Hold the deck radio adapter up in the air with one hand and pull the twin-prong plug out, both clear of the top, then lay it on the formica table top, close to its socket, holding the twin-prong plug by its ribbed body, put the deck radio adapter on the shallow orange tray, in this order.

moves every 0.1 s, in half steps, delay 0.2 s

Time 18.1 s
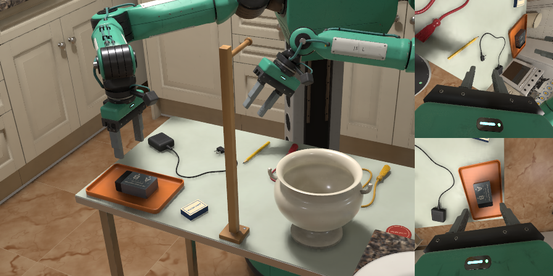C530 R446675549500600500455500411074e429632640 L520676591438577482426436479040e646643584

hold
hold
hold
hold
hold
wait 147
done
